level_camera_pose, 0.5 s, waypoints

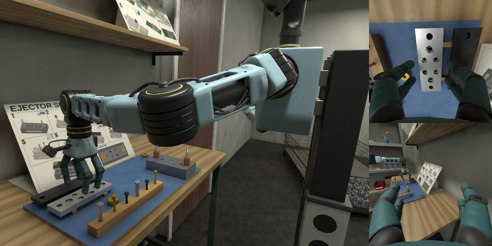R 108 68 1184, -82 7 -56, -56 -2 83, 112, tips 19 -66 131, 19 66 131, -19 66 131, -19 -66 131. L -271 292 541, -1 100 0, -86 -1 51, 60, tips 19 38 131, 19 -38 131, -19 -38 131, -19 38 131. Base. Camera 1226, 1 20 98, 100 -4 0
R527517546418507444444498583112t500500500i500500500m500500500r500500500 L432573385499600500414499551060t500500500i500500500m500500500r500500500 B500500500

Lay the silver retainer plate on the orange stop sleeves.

R527517546418507444444497583112 L432578385500600500412500548061
